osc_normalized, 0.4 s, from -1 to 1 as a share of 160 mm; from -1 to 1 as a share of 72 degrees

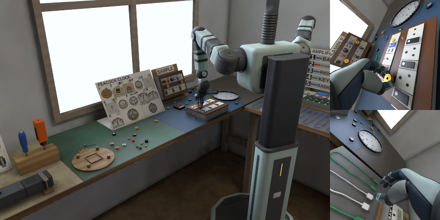R 416 -409 115, 1 0 -100, 98 20 1, 25, tips 13 21 104, 20 58 106, 5 58 105, -8 34 56. L 432 164 65, -1 0 -100, -99 16 1, 15, tips 14 -26 103, 19 -54 105, 4 -54 104, -8 -35 48. Base. Camera -1131 944 800, 87 -30 -40, -33 -94 -2

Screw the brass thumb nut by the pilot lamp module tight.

[0.000, 0.000, 0.000, 0.000, 0.000, 0.000, 0.37, 0.000, 0.000, 0.000, 0.000, 0.000, 0.000, 0.000, 0.000, 0.000, 0.000, 0.000, 0.000, 0.007, 0.002, 0.001, -0.002, 0.000, -0.515, 0.99, 0.000, 0.000, 0.000, 0.000, 0.000, 0.000, 0.000, 0.000, 0.000, 0.000, 0.000, 0.000, 0.000, 0.000, 0.000]
